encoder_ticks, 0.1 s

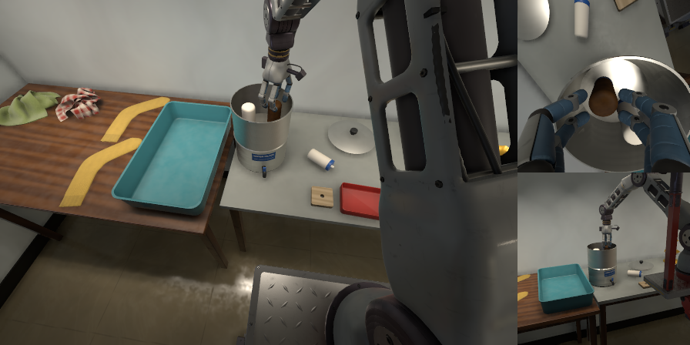R joints -20 45 82 0 53 -132, 841 227 273, 1 0 -100, -89 46 -1, 43, tips 19 -30 146, 18 29 146, -18 30 146, -18 -30 146. Torso joints 509. Base. Camera 227 200 729, 57 8 -82, 13 -99 0
1817,2564,2978,2045,2647,546,43,19,-30,146,18,29,146,-18,30,146,-18,-30,146,509,0,0,2048

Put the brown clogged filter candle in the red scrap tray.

1818,2562,2978,2050,2647,849,44,19,-31,146,18,30,146,-18,30,146,-18,-30,147,509,0,0,2048
